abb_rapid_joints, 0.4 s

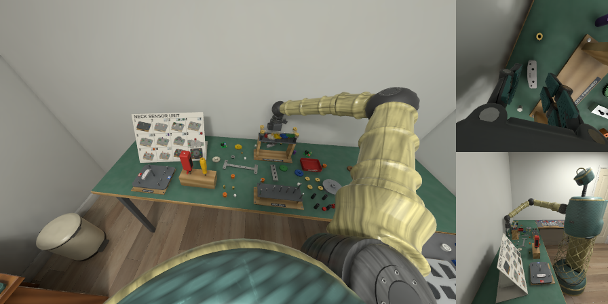R joints 114 63 38 80 -73 -64 -62, 745 -651 57, -2 0 -100, -94 34 2, 47. Torso joints 673. Base. Head -24 44. Camera 126 -36 726, 66 -30 -69, -41 -91 0
MoveAbsJ [113.9,63.1,38.3,80.2,-72.8,-63.9,-62.1], vmax, fine, tool0;
g_MoveTo 47.3;
Set_torso [673.1];
Set_base [0.0,0.0,0.0];
Set_head [-24.4,43.9];

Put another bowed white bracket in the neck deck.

MoveAbsJ [112.9,63.0,38.5,80.0,-72.9,-63.0,-62.1], vmax, fine, tool0;
